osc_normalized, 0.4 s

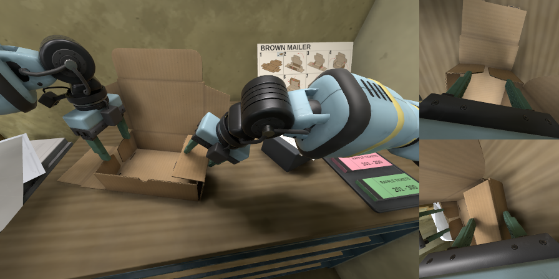R 502 16 78, 32 50 -80, -13 -82 -56, 62. L 542 245 83, 3 0 -100, 98 -21 2, 75. Base. Head -1 40. Camera 235 -3 353, 77 -1 -64, -2 -100 0

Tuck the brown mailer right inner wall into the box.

[-0.001, 0.048, -0.057, -0.347, -0.042, -0.052, 0.00, 0.000, 0.000, 0.000, 0.000, 0.000, 0.000, -0.39, 0.000, 0.000, 0.000, 0.000, 0.000]
